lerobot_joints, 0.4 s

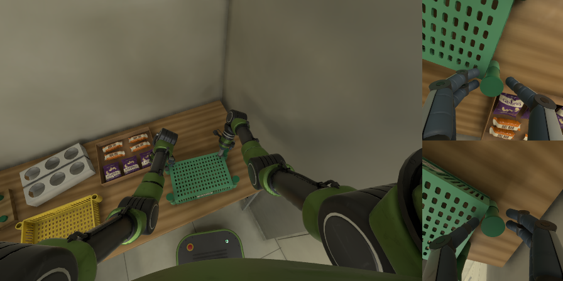R joints -2 28 45 27 -98 46, 563 -156 92, 3 -3 -100, 70 -71 4, 46, tips 0 -32 146, 12 31 147, -12 31 147. L joints -13 17 62 -30 -101 -54, 520 173 93, 2 -4 -100, -39 92 -4, 45, tips 0 32 146, 12 -31 147, -12 -31 147. Torso joints 831. Base. Camera 102 -10 1021, 50 -7 -86, -14 -99 0
{"right_j1.pos": -2.4, "right_j2.pos": 27.7, "right_j3.pos": 44.7, "right_j4.pos": 27.3, "right_j5.pos": -98.5, "right_j6.pos": 45.7, "right_grip.pos": 37, "right_thumb_x.pos": 0.0, "right_thumb_y.pos": -32.1, "right_thumb_z.pos": 145.8, "right_index_x.pos": 11.5, "right_index_y.pos": 31.5, "right_index_z.pos": 146.7, "right_middle_x.pos": -11.5, "right_middle_y.pos": 30.8, "right_middle_z.pos": 146.8, "left_j1.pos": -12.7, "left_j2.pos": 16.8, "left_j3.pos": 61.8, "left_j4.pos": -30.2, "left_j5.pos": -101.0, "left_j6.pos": -54.1, "left_grip.pos": 36, "left_thumb_x.pos": 0.0, "left_thumb_y.pos": 31.7, "left_thumb_z.pos": 145.6, "left_index_x.pos": 11.5, "left_index_y.pos": -30.7, "left_index_z.pos": 146.7, "left_middle_x.pos": -11.5, "left_middle_y.pos": -30.8, "left_middle_z.pos": 146.7, "t1.pos": 831.4, "forward.pos": 0.0, "left.pos": 0.0, "turn_left.pos": 0.0}

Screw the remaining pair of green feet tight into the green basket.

{"right_j1.pos": -3.1, "right_j2.pos": 32.4, "right_j3.pos": 36.4, "right_j4.pos": 22.1, "right_j5.pos": -102.1, "right_j6.pos": 33.4, "right_grip.pos": 37, "right_thumb_x.pos": 0.0, "right_thumb_y.pos": -32.0, "right_thumb_z.pos": 145.9, "right_index_x.pos": 11.5, "right_index_y.pos": 31.8, "right_index_z.pos": 145.9, "right_middle_x.pos": -11.5, "right_middle_y.pos": 31.1, "right_middle_z.pos": 147.2, "left_j1.pos": -12.4, "left_j2.pos": 20.0, "left_j3.pos": 56.7, "left_j4.pos": -26.6, "left_j5.pos": -106.5, "left_j6.pos": -42.3, "left_grip.pos": 37, "left_thumb_x.pos": 0.0, "left_thumb_y.pos": 32.0, "left_thumb_z.pos": 145.6, "left_index_x.pos": 11.5, "left_index_y.pos": -31.1, "left_index_z.pos": 146.7, "left_middle_x.pos": -11.5, "left_middle_y.pos": -31.7, "left_middle_z.pos": 146.9, "t1.pos": 831.4, "forward.pos": 0.0, "left.pos": -0.1, "turn_left.pos": 0.0}
